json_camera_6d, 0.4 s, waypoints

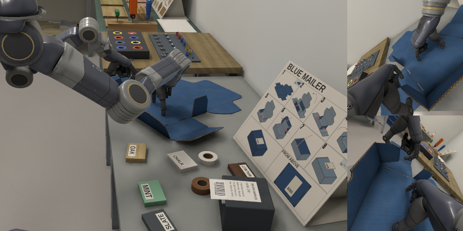R -55 -35 1459, -7 88 47, -35 -46 82, 65, tips 16 -9 123, 16 98 125, 6 44 74, -10 41 66, -21 39 59. L -195 -117 1493, -7 89 45, -87 17 -47, 36, tips 15 -11 112, 15 -82 113, 6 -44 74, -10 -40 66, -21 -39 59. Base. Camera 649, 7 -89 -45
{"right": {"position": [-0.055, -0.035, 1.459], "rotation": [-0.934, 0.108, -0.339, -0.350, -0.460, 0.816], "gripper": 0.065, "thumb": [0.016, -0.009, 0.123], "index": [0.016, 0.098, 0.125], "middle": [0.006, 0.044, 0.074], "ring": [-0.010, 0.041, 0.066], "little": [-0.021, 0.039, 0.059]}, "left": {"position": [-0.195, -0.117, 1.493], "rotation": [0.495, 0.425, -0.758, -0.866, 0.168, -0.471], "gripper": 0.036, "thumb": [0.015, -0.011, 0.112], "index": [0.015, -0.082, 0.113], "middle": [0.006, -0.044, 0.074], "ring": [-0.010, -0.040, 0.066], "little": [-0.021, -0.039, 0.059]}, "base": [0.000, 0.000, 0.000]}

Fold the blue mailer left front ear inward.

{"right": {"position": [-0.057, -0.025, 1.462], "rotation": [-0.939, 0.099, -0.329, -0.337, -0.449, 0.827], "gripper": 0.050, "thumb": [0.019, -0.008, 0.123], "index": [0.015, 0.093, 0.126], "middle": [0.006, 0.044, 0.074], "ring": [-0.010, 0.040, 0.066], "little": [-0.021, 0.039, 0.059]}, "left": {"position": [-0.203, -0.158, 1.506], "rotation": [0.495, 0.424, -0.758, -0.865, 0.166, -0.473], "gripper": 0.036, "thumb": [0.015, -0.012, 0.112], "index": [0.015, -0.081, 0.113], "middle": [0.006, -0.044, 0.074], "ring": [-0.010, -0.040, 0.066], "little": [-0.021, -0.039, 0.060]}, "base": [0.000, 0.000, 0.000]}
